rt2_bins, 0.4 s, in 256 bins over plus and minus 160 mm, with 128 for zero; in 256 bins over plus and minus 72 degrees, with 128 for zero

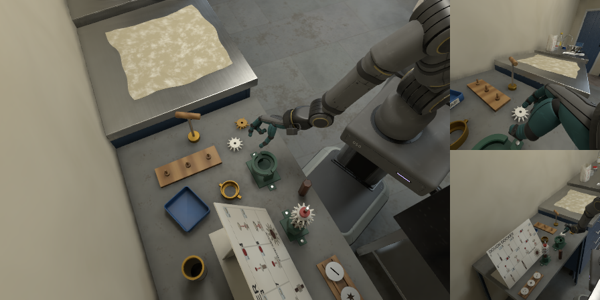R 386 -273 110, 63 -7 -78, -11 -99 0, 24, tips 13 14 104, 13 65 105, 6 37 62. Camera 741 7 888, -29 -37 -88, -72 70 -5

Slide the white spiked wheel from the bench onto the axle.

0 111 86 100 128 128 129 179 128 128 128 128 128 128 128 128 128
